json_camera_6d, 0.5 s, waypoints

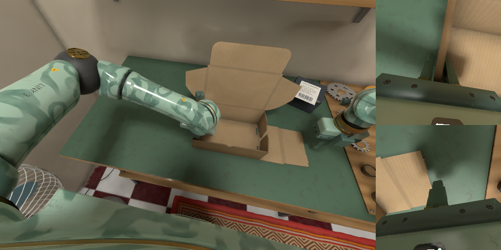R 448 68 542, 3 55 84, 98 14 -13, 0. L 32 11 602, -2 15 99, 97 25 -2, 21. Base. Head 12 57. Camera 530, 0 -55 -83
{"right": {"position": [0.448, 0.068, 0.542], "rotation": [0.187, -0.825, 0.533, 0.982, 0.139, -0.128], "gripper": 0.000}, "left": {"position": [0.032, 0.011, 0.602], "rotation": [0.255, -0.956, 0.148, 0.967, 0.255, -0.023], "gripper": 0.021}, "base": [0.000, 0.000, 0.000], "head": [0.207, 0.988]}

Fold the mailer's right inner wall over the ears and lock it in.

{"right": {"position": [0.442, 0.084, 0.567], "rotation": [0.204, -0.822, 0.532, 0.978, 0.153, -0.138], "gripper": 0.000}, "left": {"position": [0.030, 0.018, 0.616], "rotation": [0.256, -0.961, 0.108, 0.966, 0.257, -0.006], "gripper": 0.021}, "base": [0.000, 0.000, 0.000], "head": [0.209, 0.987]}
